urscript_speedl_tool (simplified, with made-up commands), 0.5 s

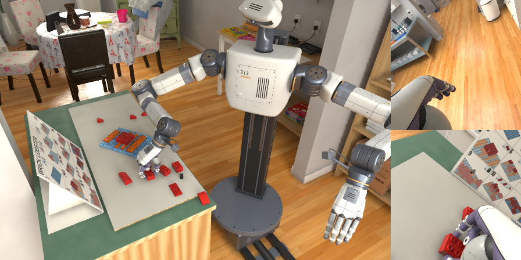R -194 860 887, 0 100 0, -89 0 -45, 17, tips 15 24 124, 15 69 125, 6 44 74, -10 40 66, -22 40 60. L 416 761 570, 0 100 0, 58 0 82, 96, tips 15 12 123, 21 -106 124, 4 -106 125, -13 -107 122, -28 -104 102. Base. Camera 888, 0 58 81, 100 1 0

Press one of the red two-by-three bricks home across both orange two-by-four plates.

right: speedl(in_tool([0.001, -0.001, -0.002, 0.00, 0.00, 0.00]), a=5)
right: rq_move(255)
right: set_thumb([0.002, 0.035, -0.008])
right: set_index([0.004, -0.033, -0.010])
right: set_middle([0.000, 0.000, -0.009])
right: set_ring([0.000, 0.000, -0.009])
right: set_little([0.002, 0.000, -0.007])
left: speedl(in_tool([0.000, 0.000, 0.000, 0.00, 0.00, 0.00]), a=5)
left: rq_move(0)
left: set_thumb([0.000, 0.000, 0.000])
left: set_index([0.000, 0.000, 0.000])
left: set_middle([0.000, 0.000, 0.000])
left: set_ring([0.000, 0.000, 0.000])
left: set_little([0.000, 0.000, 0.000])
set_base([0.000, 0.000, 0.000])
